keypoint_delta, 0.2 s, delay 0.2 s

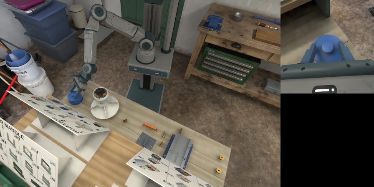R -455 885 637, -60 68 -42, -58 0 82, 56. Camera 956, 1 81 59, 100 -2 0

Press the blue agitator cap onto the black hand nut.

R500500500468500546532500454
